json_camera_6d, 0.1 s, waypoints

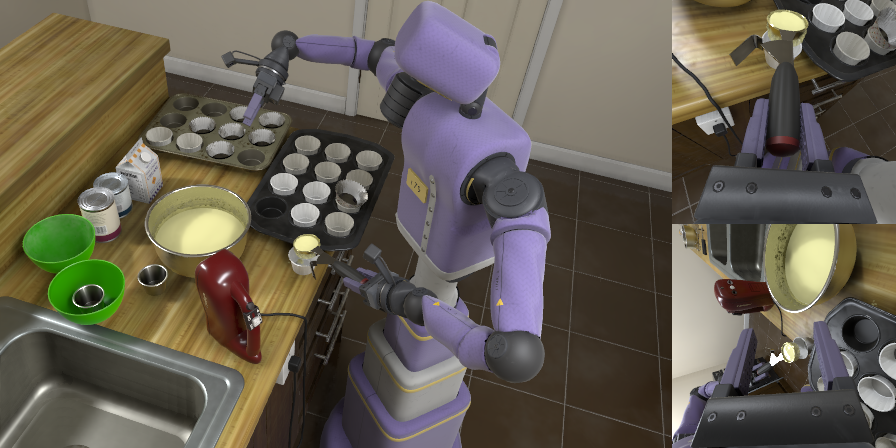R -185 -228 1353, -43 89 -15, -16 9 98, 49. L 39 106 1241, -62 -21 75, 73 -49 47, 25. Camera 1042, 6 -71 -70
{"right": {"position": [-0.185, -0.228, 1.353], "rotation": [-0.889, -0.444, -0.107, -0.162, 0.087, 0.983], "gripper": 0.049}, "left": {"position": [0.039, 0.106, 1.241], "rotation": [-0.270, -0.844, -0.464, 0.735, -0.492, 0.467], "gripper": 0.025}}

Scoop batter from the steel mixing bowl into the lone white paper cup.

{"right": {"position": [-0.185, -0.228, 1.353], "rotation": [-0.890, -0.445, -0.098, -0.154, 0.093, 0.984], "gripper": 0.049}, "left": {"position": [0.041, 0.102, 1.241], "rotation": [-0.321, -0.821, -0.472, 0.726, -0.534, 0.433], "gripper": 0.000}}
